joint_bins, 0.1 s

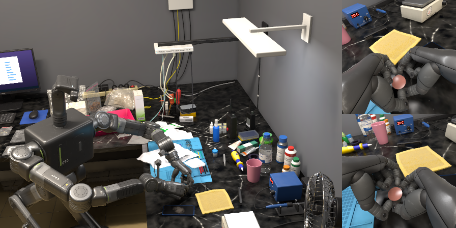R joints 81 -7 -86 61 -118 31 -112, 548 287 767, -25 66 -71, 94 35 0, 11, tips 15 29 124, 16 65 125, 7 45 63, -10 43 56, -22 42 51. L joints 39 59 -27 114 46 -65 66, 546 288 775, 14 -40 -91, -94 -34 0, 22, tips 17 -21 106, 16 -73 108, 6 -43 71, -10 -41 62, -22 -40 57. Torso joints 162. Camera 1544 -908 1939, -59 68 -44, 77 63 -5

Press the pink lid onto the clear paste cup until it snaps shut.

128 128 128 128 128 128 128 0 128 128 128 128 128 128 128 128 128 128 128 128 128 128 128 128 128 128 128 128 128 128 59 128 128 128 128 128 128 128 128 128 128 128 128 128 128 128 128
